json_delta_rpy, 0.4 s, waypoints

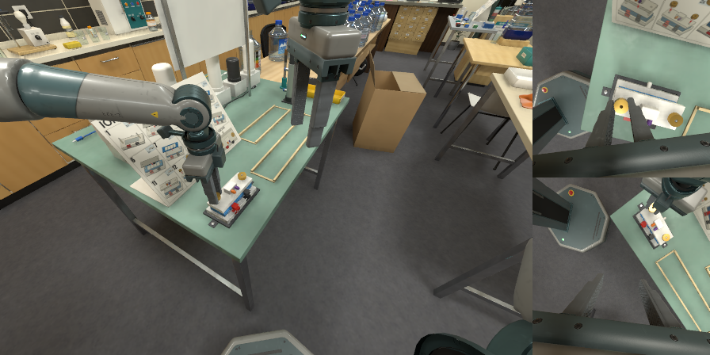R 467 -130 1118, 0 0 -100, 99 15 0, 68. L 517 84 890, 0 1 -100, 97 -24 0, 25. Base. Camera 135 -10 1333, 70 -9 -71, -13 -99 0

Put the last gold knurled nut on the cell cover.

{"right": {"position": {"x": 0.2, "y": -0.3, "z": -0.1}}, "left": {"position": {"x": -2.0, "y": -4.4, "z": -2.9}, "rotation": {"roll": -0.2, "pitch": -0.1, "yaw": 0.0}, "grip": 0.13}, "base": {"forward": 0.0, "left": 0.1, "turn_left": 0.0}}
